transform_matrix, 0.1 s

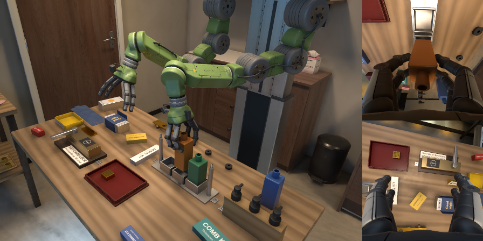R 618 -273 1060, 47 -7 -88, 13 -98 14, 126, tips 18 -74 147, 18 74 147, -18 74 147, -18 -74 147. L 555 58 981, 0 21 -98, -100 0 0, 44, tips 18 30 146, 18 -30 146, -18 -30 146, -18 30 146. Base. Camera 1131 599 1496, -63 -62 -47, -71 71 3
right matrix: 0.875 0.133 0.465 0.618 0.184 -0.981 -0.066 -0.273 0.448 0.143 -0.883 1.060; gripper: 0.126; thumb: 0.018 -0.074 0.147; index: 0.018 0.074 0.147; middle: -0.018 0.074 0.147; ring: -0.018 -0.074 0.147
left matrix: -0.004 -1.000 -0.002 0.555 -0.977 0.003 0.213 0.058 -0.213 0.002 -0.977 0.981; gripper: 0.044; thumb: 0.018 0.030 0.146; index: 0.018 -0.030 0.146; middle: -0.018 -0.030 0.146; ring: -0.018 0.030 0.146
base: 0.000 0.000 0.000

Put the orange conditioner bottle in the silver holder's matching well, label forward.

right matrix: 0.875 0.133 0.465 0.618 0.184 -0.981 -0.066 -0.273 0.447 0.143 -0.883 1.060
left matrix: -0.004 -1.000 -0.002 0.555 -0.977 0.004 0.213 0.058 -0.213 0.003 -0.977 0.980; gripper: 0.029; thumb: 0.018 0.012 0.142; index: 0.018 -0.005 0.139; middle: -0.018 -0.005 0.139; ring: -0.018 0.005 0.138
